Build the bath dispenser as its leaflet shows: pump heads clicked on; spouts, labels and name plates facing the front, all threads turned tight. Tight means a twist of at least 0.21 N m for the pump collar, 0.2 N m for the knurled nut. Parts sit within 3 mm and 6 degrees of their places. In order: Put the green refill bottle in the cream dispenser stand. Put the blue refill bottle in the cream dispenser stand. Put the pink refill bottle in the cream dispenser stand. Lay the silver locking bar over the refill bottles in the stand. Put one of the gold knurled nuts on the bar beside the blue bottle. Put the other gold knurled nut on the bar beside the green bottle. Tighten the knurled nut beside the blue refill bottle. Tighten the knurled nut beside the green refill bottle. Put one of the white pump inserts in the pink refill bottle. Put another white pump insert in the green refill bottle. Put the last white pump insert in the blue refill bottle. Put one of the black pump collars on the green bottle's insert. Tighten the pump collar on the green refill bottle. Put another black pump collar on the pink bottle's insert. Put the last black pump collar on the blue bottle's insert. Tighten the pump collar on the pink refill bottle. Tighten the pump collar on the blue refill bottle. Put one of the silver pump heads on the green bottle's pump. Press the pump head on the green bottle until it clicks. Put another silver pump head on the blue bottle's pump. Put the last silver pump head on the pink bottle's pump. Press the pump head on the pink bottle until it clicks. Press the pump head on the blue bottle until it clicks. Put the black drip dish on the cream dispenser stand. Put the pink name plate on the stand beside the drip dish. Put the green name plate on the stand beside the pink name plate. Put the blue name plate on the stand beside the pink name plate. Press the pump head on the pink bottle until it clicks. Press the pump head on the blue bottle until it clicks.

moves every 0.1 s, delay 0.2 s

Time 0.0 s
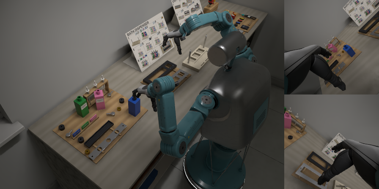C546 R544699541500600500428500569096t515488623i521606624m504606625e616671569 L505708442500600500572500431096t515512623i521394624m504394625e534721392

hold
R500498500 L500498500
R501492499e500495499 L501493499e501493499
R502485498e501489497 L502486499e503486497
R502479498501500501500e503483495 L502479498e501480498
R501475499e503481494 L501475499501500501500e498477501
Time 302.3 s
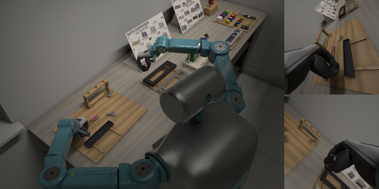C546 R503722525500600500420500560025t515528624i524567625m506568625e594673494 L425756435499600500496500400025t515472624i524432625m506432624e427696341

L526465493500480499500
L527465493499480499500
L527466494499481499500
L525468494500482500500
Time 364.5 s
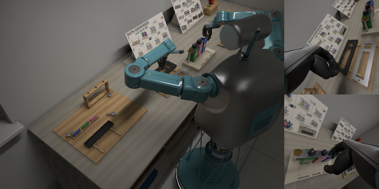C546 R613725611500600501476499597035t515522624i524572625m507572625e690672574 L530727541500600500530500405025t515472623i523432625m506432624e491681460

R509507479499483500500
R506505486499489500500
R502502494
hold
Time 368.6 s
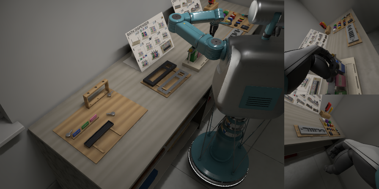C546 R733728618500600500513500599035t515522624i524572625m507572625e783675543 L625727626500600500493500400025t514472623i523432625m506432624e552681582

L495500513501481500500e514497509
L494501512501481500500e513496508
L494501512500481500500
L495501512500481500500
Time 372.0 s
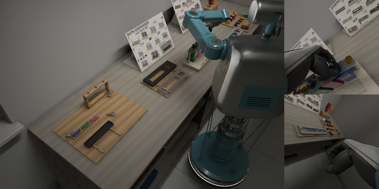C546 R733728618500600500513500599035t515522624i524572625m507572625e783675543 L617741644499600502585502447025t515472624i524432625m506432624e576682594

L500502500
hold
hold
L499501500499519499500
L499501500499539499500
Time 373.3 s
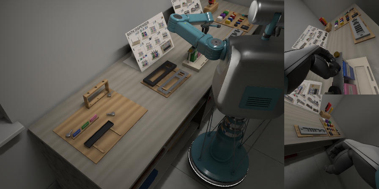C546 R733728618500600500513500599035t515522624i524572625m507572625e783675543 L617742644502600500480500402025t515472624i524433625m507432624e551681581

L499501501500538499500
L500501501500537499500
L500501501500539500500e508519508
L500501501500543500500
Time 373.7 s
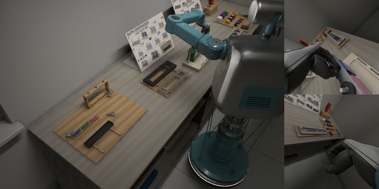C546 R733728618500600500513500599035t515522624i524572625m507572625e783675543 L617742644501600499428500430025t515472624i524433625m507432624e548682578

L501501501500546499500
L501501500500547499500
L501501500500548500500
L501501500500548501500
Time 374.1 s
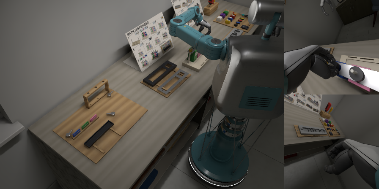C546 R733728618500600500513500599035t515522624i524572625m507572625e783675543 L617742645501600498401501486024t515472624i524433625m507433624e554689583

L501501500500545501500
L501501500499529501500
hold
L501500499500502501500
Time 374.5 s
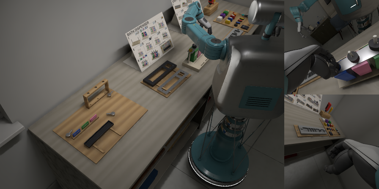C546 R733728618500600500513500599035t515522624i524572625m507572625e783675543 L617742645501600498412502548025t515472624i524433625m507433624e574692593

hold
hold
L500501500501499501500t501485496i498507498m500506498
L500501500502496500500t500495499i499503500m500502500
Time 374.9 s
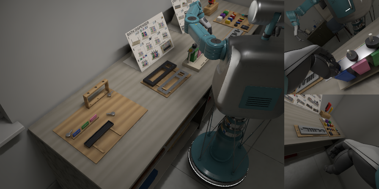C546 R733728618500600500513500599035t515522624i524572625m507572625e783675543 L617742645500600498415501552025t515472624i524433625m507433624e579692595

L500501500502485500500t500501500i500499500m500499500e474498492
L500501500501472500500t500501500
L499501500500458500500t500501500i500498500m500498500
L499500499500449500500i500498500m500498500
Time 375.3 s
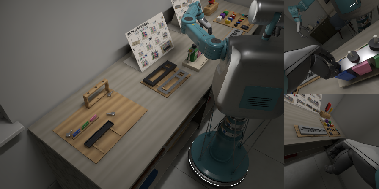C546 R733728618500600500513500599035t515522624i524572625m507572625e783675543 L617742645500600500408500539028t515474624i524432625m507432624e573691593

L500499499500449500500e459491475
L500499499500453499500t501500500
L500500500500456499500m500501500
L500499499500458499500
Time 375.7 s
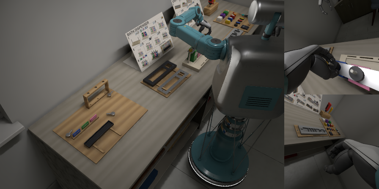C546 R733728618500600500513500599035t515522624i524572625m507572625e783675543 L617742645499600500405499470031t515475624i524429625m507430624e554690584

L501499499500460499500
L501500499500459500500
L500500501500458500500
L500499501501456500500
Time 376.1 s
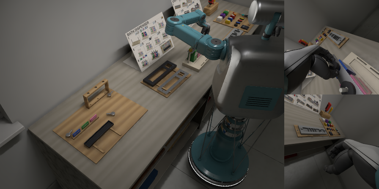C546 R733728618500600500513500599035t515522624i524572625m507572625e783675543 L617742644500600499439499421031t516475624i524429625m507430624e548685579

L501499501501451500500
L501500501501446500500e530498522
L501500501500444500500
L500499501500443500500
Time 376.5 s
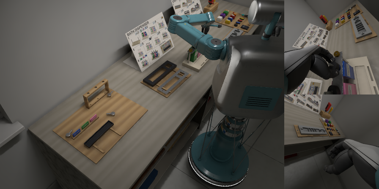C546 R733728618500600500513500599035t515522624i524572625m507572625e783675543 L617742644500600500502500400031t516475624i524429625m507430624e552684582

L500500501500443501500e548503523
L501500500500449501500
L501500499500469501500
hold
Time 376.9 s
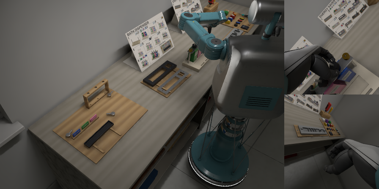C546 R733728618500600500513500599035t515522624i524572625m507572625e783675543 L617742645500600501574500433031t516476624i524429625m507431624e569684592

L499501499499498500500
hold
hold
L501500500
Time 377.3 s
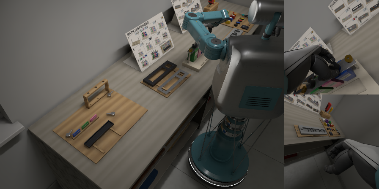C546 R733728618500600500513500599035t515522624i524572625m507572625e783675543 L617742644500600500585500448031t516476624i524429625m507430624e576685594

Lt499500500i500501500m500499501
L500500500500501500500t499496500i500505500m500503501
L500500500500502500500
L500500500500503500500i500505500m499500500
L500500500500503500500t500495499i499502499m499503499
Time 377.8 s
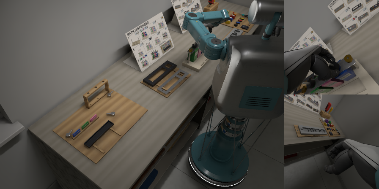C546 R733728618500600500513500599035t515522624i524572625m507572625e783675543 L617742644500600500585500447030t515475624i524431625m507430625e576685594

L500500501500515500500t501484496i499507498m499508497
L500500501500535500500t502476492i498511496m500512495e471494489
L499500500500548500500t501481495i499509498m500509497
L499500499500552499500t501481495i498510498m500510497
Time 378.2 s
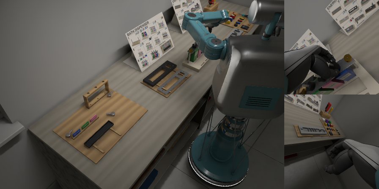C546 R733728618500600500513500599035t515522624i524572625m507572625e783675543 L617742645500600500579500439026t515474624i524433625m506432625e574685594

L499500499500553499500t501479493i498511497m500511496e459498476
L499500499500553500500t502476491i498513496m500513495
L500500500500550500500t502473490i498514495m500514495
L500500500499547499500
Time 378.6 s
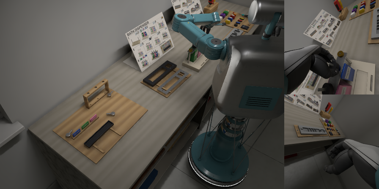C546 R733728618500600500513500599035t515522624i524572625m507572625e783675543 L617742644500600500517500401024t516472624i524433625m506432625e557684585

L499500501499544499500i498514496
L499500501500541499500
L500500501500540500500
L500500501500540500500
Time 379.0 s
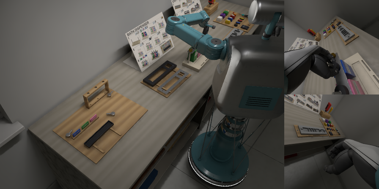C546 R733728618500600500513500599035t515522624i524572625m507572625e783675543 L617742644499600499449499414024t516472624i524434625m506433625e548684579

L500500501500541500500e512518510
L500500500500543500500
L500500500500547500500
L500500500500551500500
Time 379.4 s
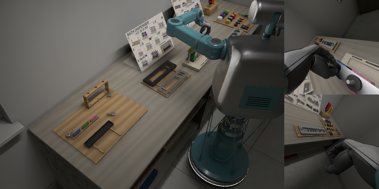C546 R733728618500600500513500599035t515522624i524572625m507572625e783675543 L617742645500600500410499456024t516472624i524434625m506433625e550689581

L500500500500553500500
L501500501500550501500
L501500500500532501500
L501500499500513501500t500474490
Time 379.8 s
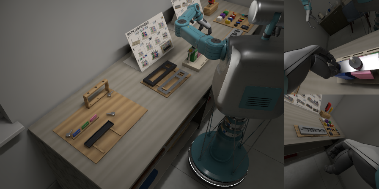C546 R733728618500600500513500599035t515522624i524572625m507572625e783675543 L617742645501600500403500526024t516472624i524434625m506433625e566693590

hold
hold
L500500500500499501500t500480494i498510497m500510497
L500500500500496501500t500493498i499503499m500503499
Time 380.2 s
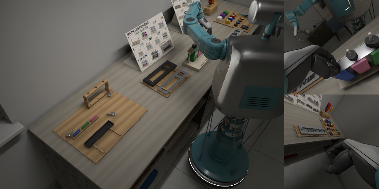C546 R733728618500600500513500599035t515522624i524572625m507572625e783675543 L617742645501600500415501552024t515472624i524434625m506433625e577693594

L500500500500484500500t501500500i500499500m500499500
L500500500500471500500t501501500i500498500m500499500
L499500500500458500500t501501500i500498500m500498500e453500479
L499500500500450500500t501502500i500498500m500498500
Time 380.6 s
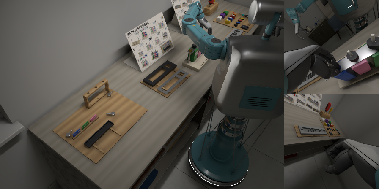C546 R733728618500600500513500599035t515522624i524572625m507572625e783675543 L617742645500600500410500543026t515474624i524434625m506432625e573693593

L500500499500449499500t501503500i500497500m500496500
L500500499501452499500i500497500
L500500500500455500500t500502500m500499500
L501500499500457499500e487487490
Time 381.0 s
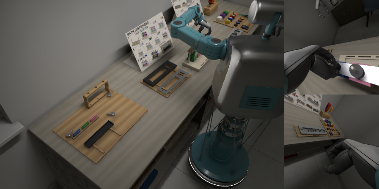C546 R733728618500600500513500599035t515522624i524572625m507572625e783675543 L617742645499600500403499478031t516476624i524430625m506429625e554693583

L501500499500458499500i499500500
L501500499500457500500t499500500
L500500500500456500500
L501499501501453500500
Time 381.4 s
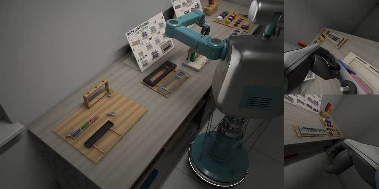C546 R733728618500600500513500599035t515522624i524572625m507572625e783675543 L617742644499600500435499424035t516478624i524428626m506428625e547688578

L501499501501448500500
L501500501500445500500
L501500501500444500500
L500500501500444500500
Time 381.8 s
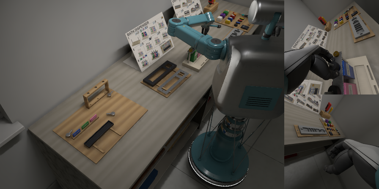C546 R733728618500600500513500599035t515522624i524572625m507572625e783675543 L617742644500600500498500400035t515478624i524428626m506428625e553688583

L500501500500444500500e547501522
L501501499500454501500e540493516
L501500500500475501500
L500499500
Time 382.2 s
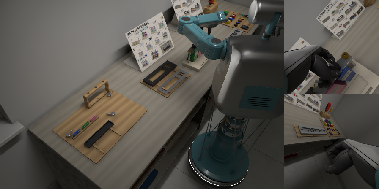C546 R733728618500600500513500599035t515522624i524572625m507572625e783675543 L617742644501600500572499430035t515478624i524428626m506428625e570690592

hold
hold
L500501500500501500500t500496500i500505500m500505500
L500501500500502500500e499494500
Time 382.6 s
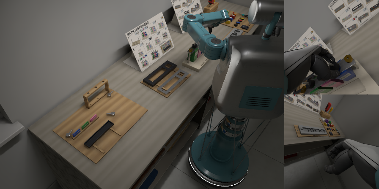C546 R733728618500600500513500599035t515522624i524572625m507572625e783675543 L617742644500600500585500448035t515478624i524428626m506428625e576689594

L500500500500503500500t500496500i500505500m500505500e499491500
L500499500500506500500t500501500i500501500m500501500e496491499
L500500500499523500500t501490498i500505499m500505498
L500500500499542500500t502479494i499510497m500510496
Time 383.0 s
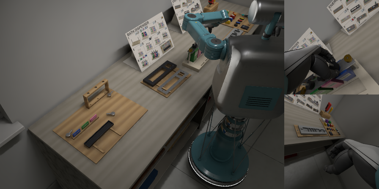C546 R733728618500600500513500599035t515522624i524572625m507572625e783675543 L617742644500600500583500445029t515476624i524432626m506432626e576687594

L499500499500551500500t502471490i498514495m499513494
L499500499500552499500t501473491i498513496
L500500500500553499500t501473491i498514496m499514495
L500500500500552500500
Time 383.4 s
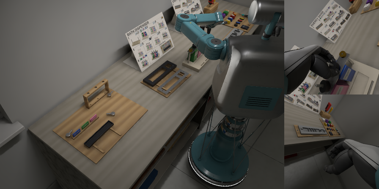C546 R733728618500600500513500599035t515522624i524572625m507572625e783675543 L617742644499600500538500407024t516473624i524434625m506433625e564685589

L499500500500549500500e474498480
L499500500500546499500
L499500501499543499500
L499500501500541499500
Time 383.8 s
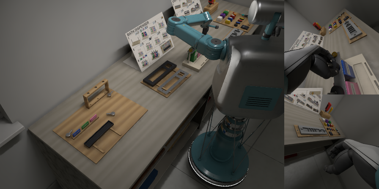C546 R733728618500600500513500599035t515522624i524572625m507572625e783675543 L617742644499600500465499406024t516473624i524434625m505434625e550686580

L499500501500541499500
L500500501500542500500
L500500501500544500500e518518514
L500500501500547500500
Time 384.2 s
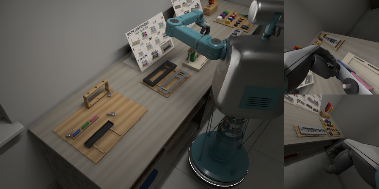C546 R733728618500600500513500599035t515522624i524572625m507572625e783675543 L617743644500600499418500443024t517473624i524434625m505434625e548687579

L500500500500550500500t499473491
L500500500500553500500
L500500501500553500500
L501500500500540501500
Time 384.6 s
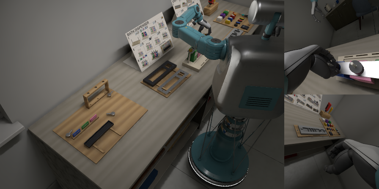C546 R733728618500600500513500599035t515522624i524572625m507572625e783675543 L617743645500600500400500509024t517472624i524434625m505433625e558693586

L501500500500519501500
L501500500500506501500
hold
Lt499475491m500513495
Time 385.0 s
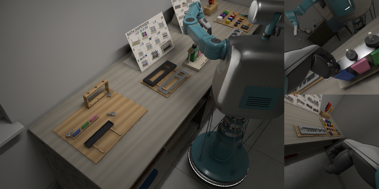C546 R733728618500600500513500599035t515522624i524572625m507572625e783675543 L617743645501600500415501552024t516473624i524434625m505434625e577693594

L501500500500499501500t499488497i499507499m500506498
L500500500500498501500t500501500i500499500m500500501
L500500499500490501500m500499500
L500500500500477501500t500501500i500498500m500498500
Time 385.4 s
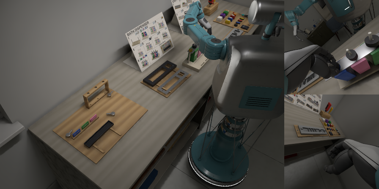C546 R733728618500600500513500599035t515522624i524572625m507572625e783675543 L617743645501600500414500552025t516473624i524434626m505433626e577693594

L500500500500463500500t500501500i500498500m500498499e456501481
L499500499500452500500t500502500i500497500m500497500
L499500498500448500500t500503500i500496500m500497500
L500500498500450499500i500497500
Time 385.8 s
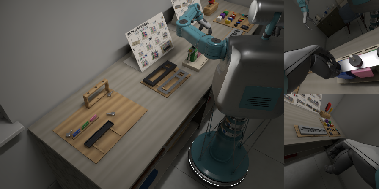C546 R733728618500600500513500599035t515522624i524572625m507572625e783675543 L617743645499600500401499514030t516476625i525431626m505431626e565694590

L501500499500454499500i500499500e474488481
L501500500500457499500i499501500
L501500500500458499500t499500500m501500500
L501500499500458500500
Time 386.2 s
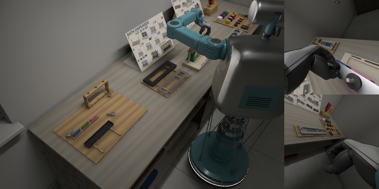C546 R733728618500600500513500599035t515522624i524572625m507572625e783675543 L617743644499600500416499446035t516478625i525428626m505428626e550691580

L500500500500456500500
L501500501500454499500
L500500501501450499500
L501499501501446500500
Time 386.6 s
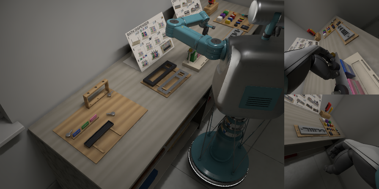C546 R733728618500600500513500599035t515522624i524572625m507572625e783675543 L617743644499600499464499407035t515478625i524429626m506428626e548688579

L501499501500444500500
L501500501500444501500
L500500500500444501500e547503523
L500501499500448501500e545495519
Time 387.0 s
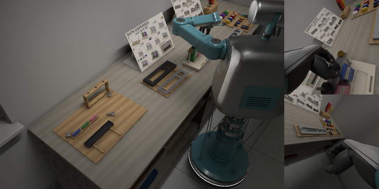C546 R733728618500600500513500599035t515522624i524572625m507572625e783675543 L617742644501600500540500408035t515478625i524429626m506428626e559690587

L500500499500467501500
L501500500500487500500
hold
hold
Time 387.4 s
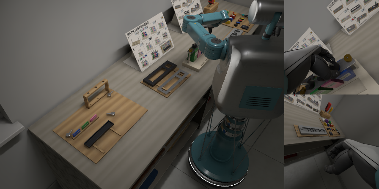C546 R733728618500600500513500599035t515522624i524572625m507572625e783675543 L617742644500600501585501447035t515478625i524429626m506428626e575690594

L500500500499501500500t500497500i500504500m500504500e499495500
L500500500499502500500t500494500i500507500m500506500e499492500
L500499500500503500500m500506500e499492500
L500500500500507500500t500498500i500503500m500505500e496493499
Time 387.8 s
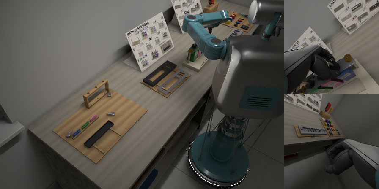C546 R733728618500600500513500599035t515522624i524572625m507572625e783675543 L617743644500600500585500447032t515477625i524430626m506430626e576689594

L500500500500523500500t501490498i499506498m500505498
L500500500500541500500t501479493i499511496m500509495
L499500500500551500500t502471490i498515495m499513494
L499500500500553500500t502472490
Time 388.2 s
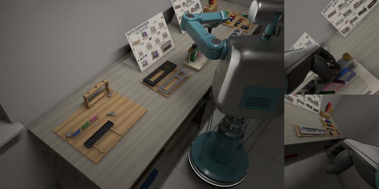C546 R733728618500600500513500599035t515522624i524572625m507572625e783675543 L617743644500600500570500428026t516475625i524434626m506434626e572686593

L500500499500553499500t502472490m500514495
L500500499500552499500i498515495
L499500500500549499500e477498482
L499500500499546500500
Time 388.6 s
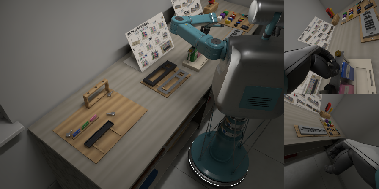C546 R733728618500600500513500599035t515522624i524572625m507572625e783675543 L617743644500600500500500400024t516473624i524434625m506434625e555686584

L499500500499543500500
L500500501500541499500t501474490
L499500501500541499500
L499499501500542500500t501475491i497514496m499513495
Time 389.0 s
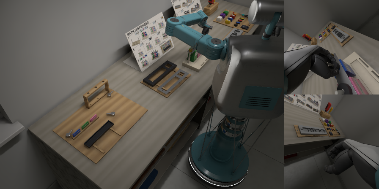C546 R733728618500600500513500599035t515522624i524572625m507572625e783675543 L617743644499600499438499422024t516473624i525434625m507434625e548686579

L500500500500544500500
L500500500500547500500
L500500500500550500500
L500500501500552500500
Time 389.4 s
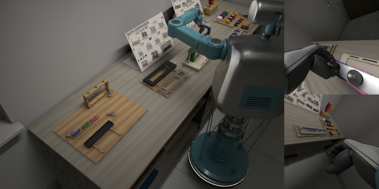C546 R733728618500600500513500599035t515522624i524572625m507572625e783675543 L617743644500600500404500473024t516473624i524434626m506434625e551690581

L500500501500553500500
L501500500500540500500
L501499500501519501500t501475492
hold
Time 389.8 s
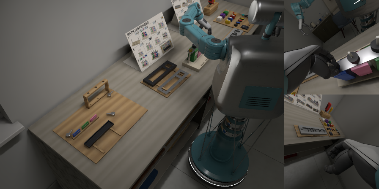C546 R733728618500600500513500599035t515522624i524572625m507572625e783675543 L617743645501600499410501545024t516473624i524434626m506434625e571693592

Lm500512495
Lt501476492i498513496
Lt501477492m500511495
L499500500500499500500t500489497i499506498m500505498
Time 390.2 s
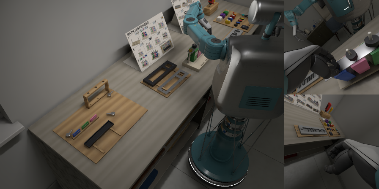C546 R733728618500600500513500599035t515522624i524572625m507572625e783675543 L617743645500600500415500553024t516473624i524434626m506434625e577693594

L499500500500498500500t500501500i499500500m499500500
L500499500500490500500i500499500m500499500
L500500500500477500500t500501500i500498500m500499500e469499489
L499500500500463500500t500501500i500498500m500498500
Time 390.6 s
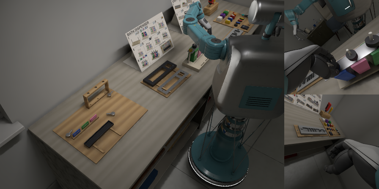C546 R733728618500600500513500599035t515522624i524572625m507572625e783675543 L617743645500600500413500550027t516475624i524434626m506433626e577693594

L499500499500452500500t500503500i500497500m500497500
L499500499500448500500t500504500i499496500m500496500
L500500499500450499500t500502500e464490476
L500500500501453499500i500499500m500499500
